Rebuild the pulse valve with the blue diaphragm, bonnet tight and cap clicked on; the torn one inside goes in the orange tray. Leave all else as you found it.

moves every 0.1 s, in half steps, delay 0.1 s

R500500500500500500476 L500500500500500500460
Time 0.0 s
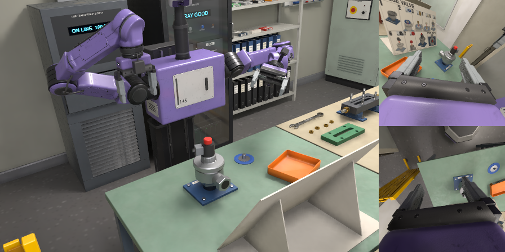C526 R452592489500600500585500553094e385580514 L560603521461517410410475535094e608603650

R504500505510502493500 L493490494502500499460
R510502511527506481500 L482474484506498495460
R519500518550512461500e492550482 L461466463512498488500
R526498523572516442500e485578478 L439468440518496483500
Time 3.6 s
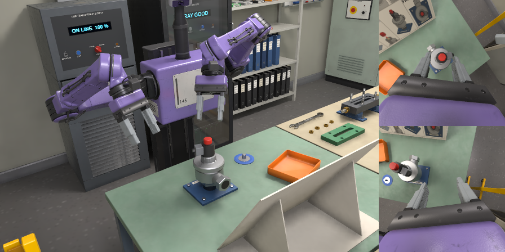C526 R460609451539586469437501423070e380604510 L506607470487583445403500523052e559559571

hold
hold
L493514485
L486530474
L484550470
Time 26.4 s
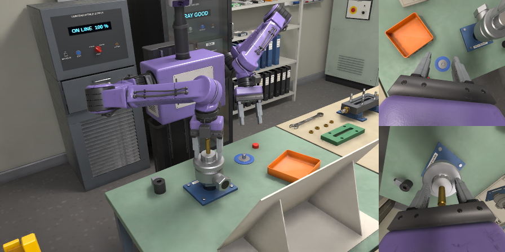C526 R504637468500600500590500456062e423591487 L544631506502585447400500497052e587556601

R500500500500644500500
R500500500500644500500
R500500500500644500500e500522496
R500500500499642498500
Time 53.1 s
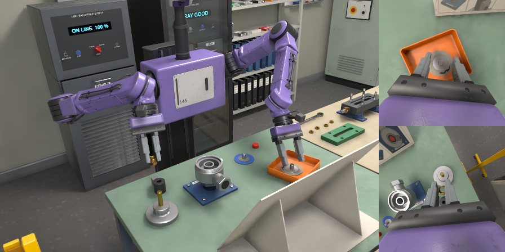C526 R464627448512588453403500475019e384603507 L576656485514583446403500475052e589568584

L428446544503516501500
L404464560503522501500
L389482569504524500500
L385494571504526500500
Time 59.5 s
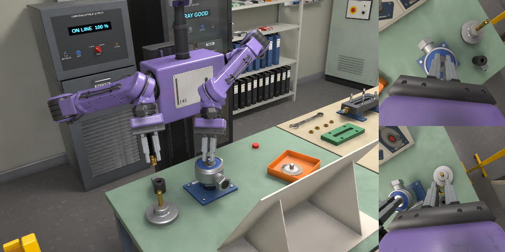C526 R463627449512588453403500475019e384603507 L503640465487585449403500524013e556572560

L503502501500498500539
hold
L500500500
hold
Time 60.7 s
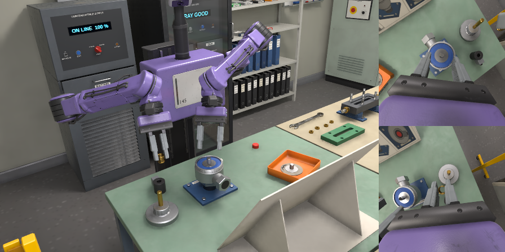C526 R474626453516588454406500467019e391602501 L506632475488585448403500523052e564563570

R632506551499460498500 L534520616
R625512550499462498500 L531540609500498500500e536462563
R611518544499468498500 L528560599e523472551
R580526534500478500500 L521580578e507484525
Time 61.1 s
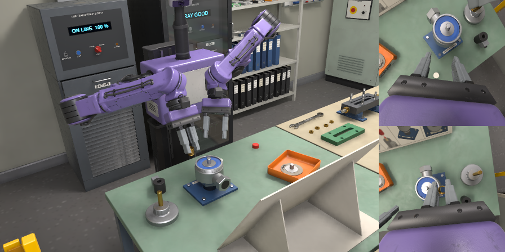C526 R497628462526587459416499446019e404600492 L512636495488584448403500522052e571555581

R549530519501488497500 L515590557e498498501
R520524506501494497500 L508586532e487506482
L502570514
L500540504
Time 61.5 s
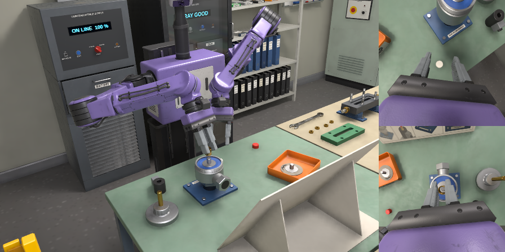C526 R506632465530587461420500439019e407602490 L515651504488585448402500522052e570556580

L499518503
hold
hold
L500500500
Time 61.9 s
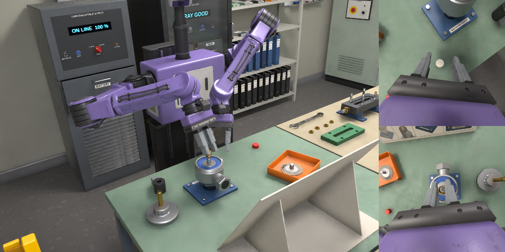C526 R506632465530587462421500439019e407602490 L515654505488585448402500522052e569556579

L500504500
R500504500 L501522502
R500508500 L502542504
R500514500 L502554504
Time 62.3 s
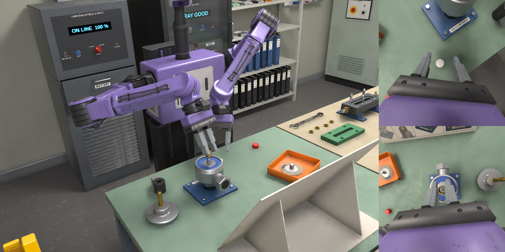C526 R506633465530587462421500439019e407602490 L515656505488585448402500522052e569558577

R500518500 L501550502
R500522500 L500536500
R501522502 L500524500
R501522502
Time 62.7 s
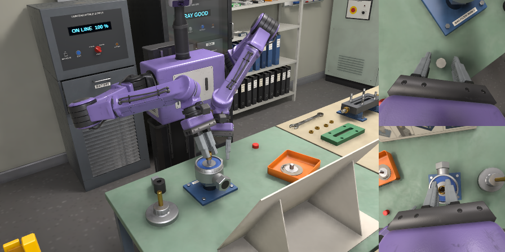C526 R506636465530587462421500439019e407603490 L515665505488585448402500522052e568561573

R501520502 L500504500
R500514500
hold
hold
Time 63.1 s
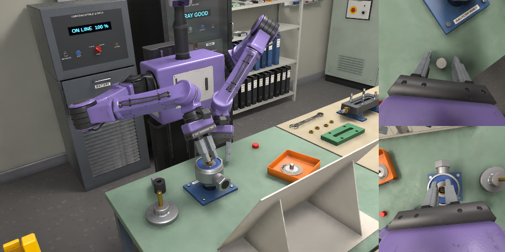C526 R506639465530587462421500439019e407604491 L515666505488585448402500522052e568561573

hold
R500500500501502502540 L500500500500500500460
R500500500500502500540 L500500500500500500460
R500500500500500500536 L500500500500500500460
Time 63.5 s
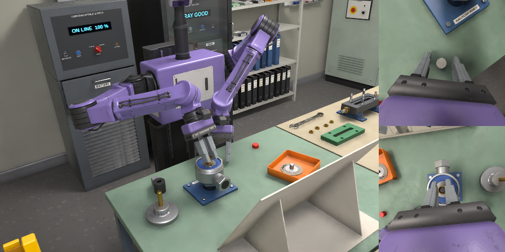C526 R506639465529588462420500440049e407604490 L515666505488585448402500522034e568561573

L501500502500500500475
hold
hold
R500486500 L500486500
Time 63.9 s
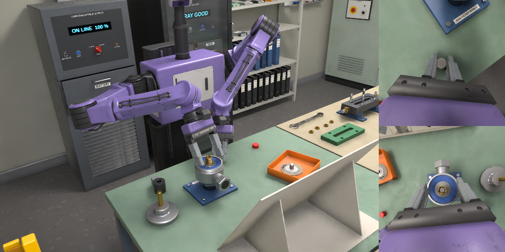C526 R506639465530587462420500439070e407604490 L515666505488585448402500522025e568561573

R500464500 L500464500e497476521
R487450491503504503500 L498432496
R462454476511508504500 L497406495
R436468457520514506500 L495392485
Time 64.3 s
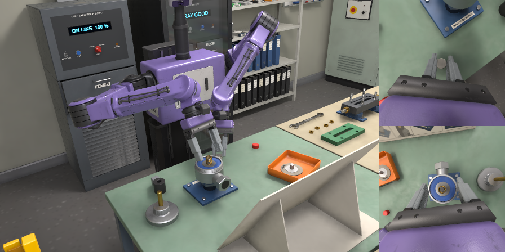C526 R503633464528589463419501441070e406601491 L515656505488585448402500522025e568556578

R417484444528520509500 L492386473
R408496439532524512500 L488392455
R407504437533526514500 L483400440
R411508440532526516500 L477416422500502500500
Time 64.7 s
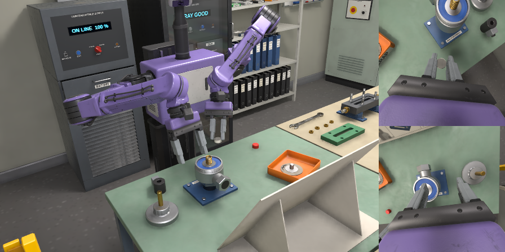C526 R488631453518596477412505453070e402600493 L513636498488585448402500522025e571554582

R411510442530528517500 L473434409500502500500
R411520442528528518500 L470456397
R411534442528526518500 L469474389
R426548450523520516500 L469492391
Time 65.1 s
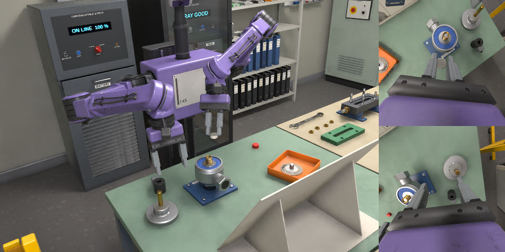C526 R472634443506600493405503469070e402598493 L508627481488585449403500523025e565560573

R453556469515514513500e506518495 L473510403
R478548486508508507500e505516496 L482524427
Re503514497 L489532457
L498528481
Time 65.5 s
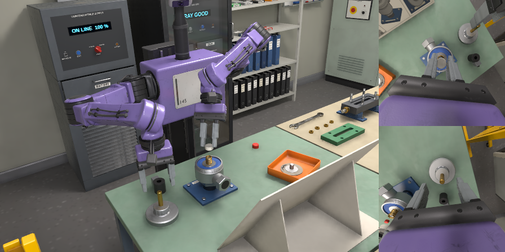C526 R466642438500600500403500475070e403601492 L504630466488585449403500523025e557568563

L500518496
R501500502
hold
hold
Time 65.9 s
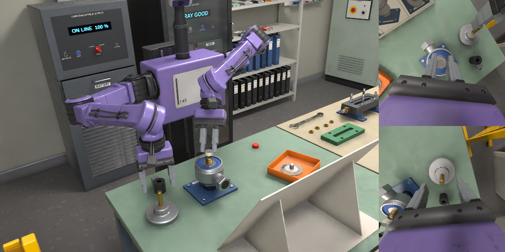C526 R466642439500600500403500475070e403601492 L504632466488585448403500523025e557569562

hold
hold
R501524502 L500504500500502500500
R500550500 L498508501
R498576501 L498514501
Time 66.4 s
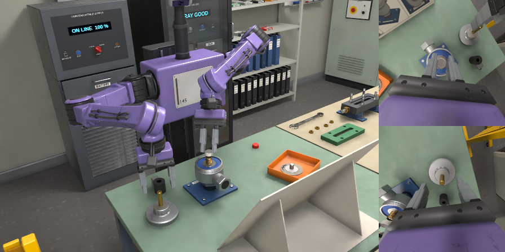C526 R466646439500600500403500475070e403602492 L504633466488585448403500524025e557569562

R499582498 L500516500
R500572500 L500518500
R501554502 L500516500
R500536500
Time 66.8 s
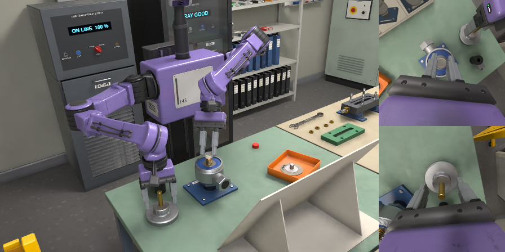C526 R466659439500600500403500475070e402606493 L504635466487584448403500524025e557570562

R499524498 L500516500
R501514497
hold
hold
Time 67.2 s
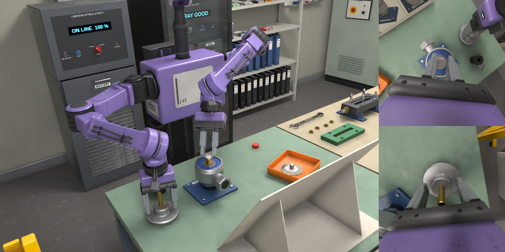C526 R466662439500600500403500475070e402607493 L504635466487584448403500524025e557570562

R499502498
hold
hold
hold
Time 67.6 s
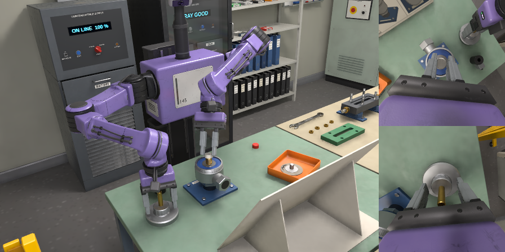C526 R466662439500600500403500475070e402607493 L504635466487584447403500524025e557570562

hold
R502502495
hold
hold
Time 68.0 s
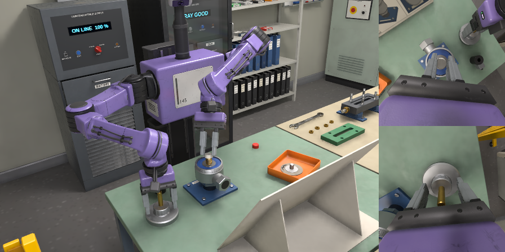C526 R466662439500600500403500475070e402607493 L504635466487584448403500524025e557570561

hold
L500502500
L500490500e494492505
L500484500
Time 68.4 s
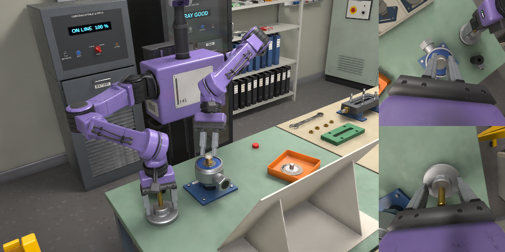C526 R466662438500600500403500475070e402607493 L504635466487585448403500524025e557570562

L500480500
hold
L501492502
hold
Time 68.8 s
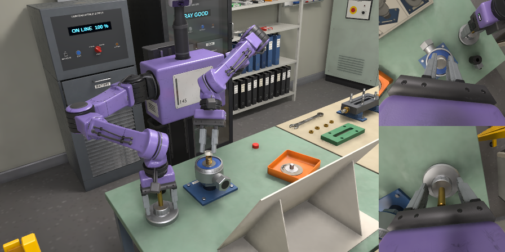C526 R466662438500600500403500475070e402607493 L504632466488585448403500524025e556569562

hold
hold
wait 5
L501504502
L499508503
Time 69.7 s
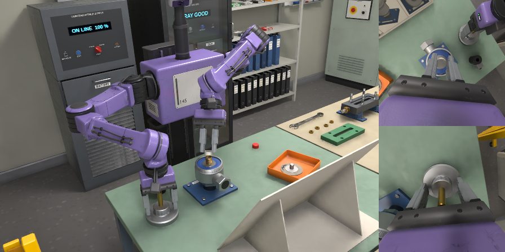C526 R466662438500600500403500475070e402607493 L504632466488585448403500524025e556568562

L500514500
L500516500
L500518500
L498518501
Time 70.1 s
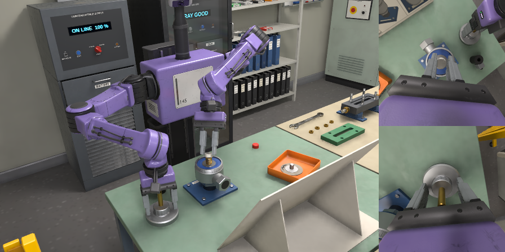C526 R466662438500600500403500475070e402607493 L504635466488585448403500524025e556569562

hold
hold
hold
L499500503503500501500
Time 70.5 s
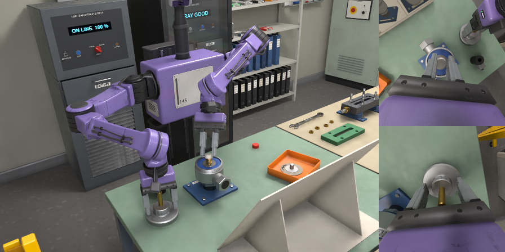C526 R466662438500600500403500475070e402607493 L504635466488584447403500524025e556569562

L499488503
L500482500
L500480500
L500488500
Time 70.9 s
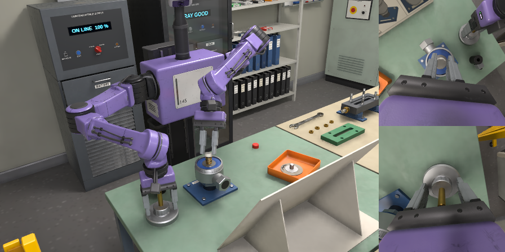C526 R466662438500600500403500475070e402607493 L503633466487585448403500524025e557569562

L501492502
hold
hold
L500500500
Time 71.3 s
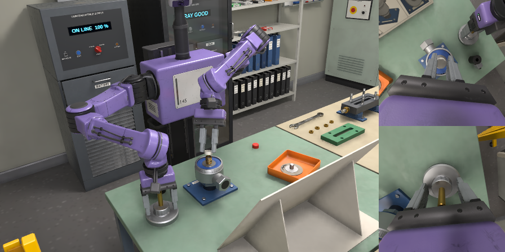C526 R466662438500600500403500475070e402607493 L503632466487585448403500524025e557569562

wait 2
L501504502
L501508502
L501514502
L501518502
L499520503
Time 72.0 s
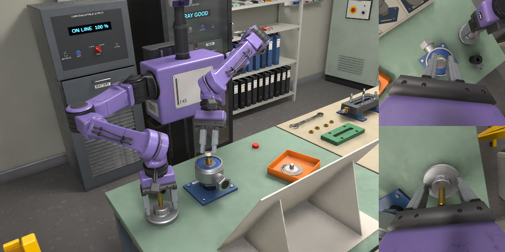C526 R466662438500600500403500475070e402607493 L504634466487585448403500523025e557569562

L498518501
L500512500
hold
L500510500
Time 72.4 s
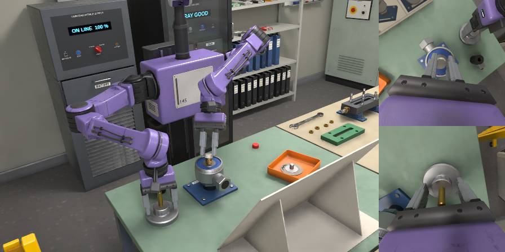C526 R466662438500600500403500475070e402607493 L504635466487584447403500524025e557569562

hold
hold
L500498500
L500488500
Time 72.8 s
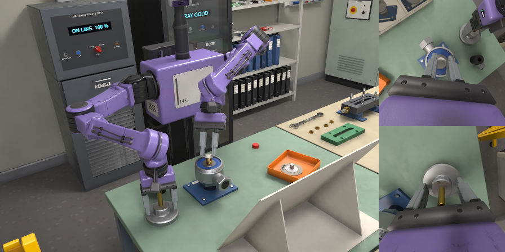C526 R466662438500600500403500475070e402607493 L504636466487584448403500524025e557569562

L500482500
L500478500
hold
L501492502
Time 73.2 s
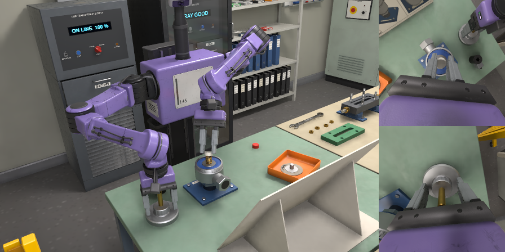C526 R466662438500600500403500475070e402607493 L503633466487585448403500524025e557569562

hold
hold
L500500500
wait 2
L499504498
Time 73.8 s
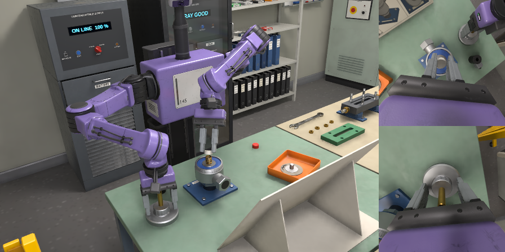C526 R466662438500600500403500475070e402607493 L503632466487585448403500524025e557569562

L498508496
L498514496
L499516498
L502520499
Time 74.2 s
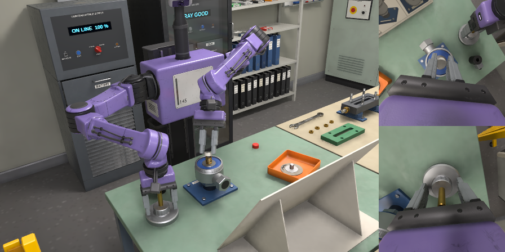C526 R466662438500600500403500475070e402607493 L503633466487585448403500524025e557569562

L502524499
L501524497
L500518500
hold
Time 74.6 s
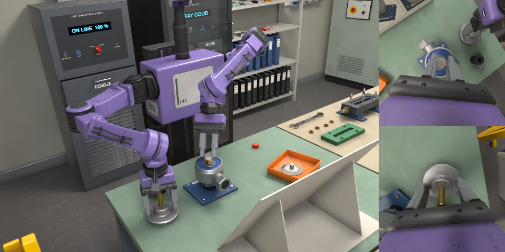C526 R466662438500600500403500475070e402607493 L503637465487585448403500524025e557570561

hold
hold
hold
R501500502
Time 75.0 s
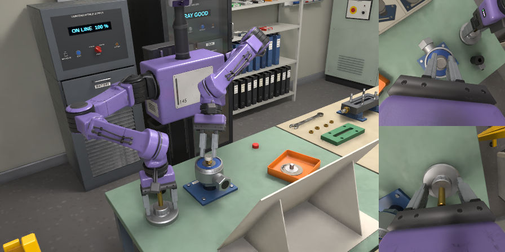C526 R466662438500600500403500475070e402607493 L503637465487585448403500524025e557570561

R501500506
hold
hold
hold
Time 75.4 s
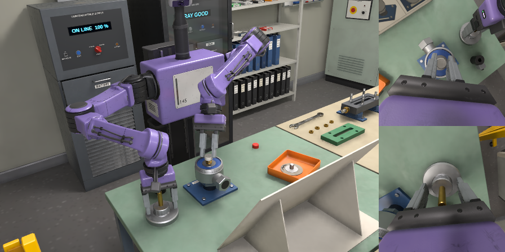C526 R466662439500600500403500475070e402607493 L503636465487585448403500524025e557570561

hold
hold
hold
R501500502
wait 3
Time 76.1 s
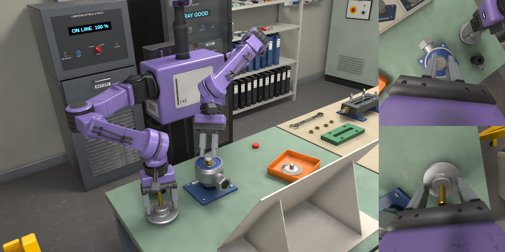C526 R466662439500600500403500475070e402607493 L503636465487585448403500524025e557570561

R500498500500500500460 L500502500500500500527
R500498500500500500460
R500500500500500500460
R500500500500500500490
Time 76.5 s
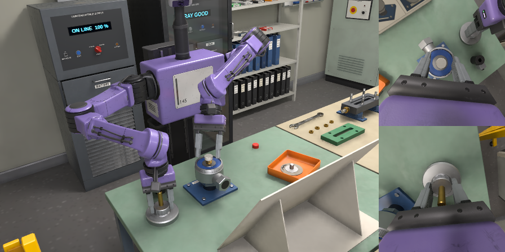C526 R466662439500600500403500475047e402607493 L503637465487585448403500524052e557570561

R500484500500488500490 L502488504
R500458500500468500490 L505470506500498500500
R503426503500438500500 L519460522500496500500
R508400507500408500500 L539464550500494500500e532452545
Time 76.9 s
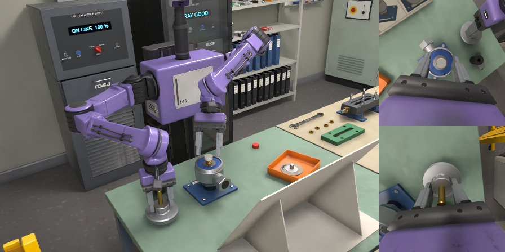C526 R466657439500600500409500459047e402605493 L504633466488585448403500523052e558568563

R514388511498388501500 L559476576500490500500
R520390515498380501500 L572486590498488501500
R527400521500378500500 L578492596498486501500
R534412526500376500500 L580498597500486500500
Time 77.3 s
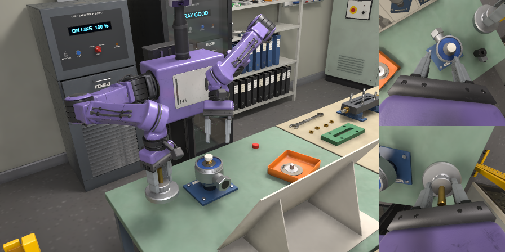C526 R469639441500600500457499410047e404597493 L515630481491584446401500516052e567558575

R543424531500376500500e524466495 L580502597500484500500
R550434536500376500500e527466496 L580506597500482500500
R557444542500376500500 L578510598499482498500
R561454547500376500500 L579514600499482498500
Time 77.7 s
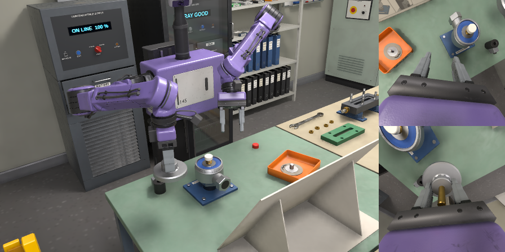C526 R477627447500600500532500405047e409590492 L529630498496583445400500506052e577552591

R566464551500378500500 L578520598500482500500e536482591
R571474553500378500500 L578526596500482500500e534490592
R577482557500378500500 L576536593502484499500e532498584
R581492562502376499500 L572548590502484499500e547520573
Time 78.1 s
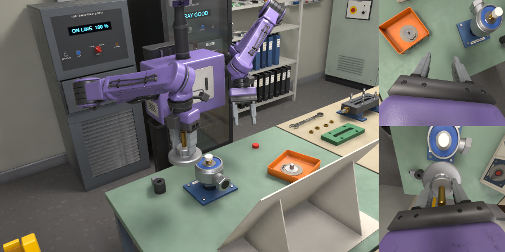C526 R490622456500600499588500453047e415585491 L543634515502583444400500496052e583550608

R580506562502384499500 L566562580500486500500e548528555
R574526556500394500500 L555578567500486500500e539528528
R555542543500420500500 L536582545499490498500e522520496
R531552523500452500500 L520576524501492497500
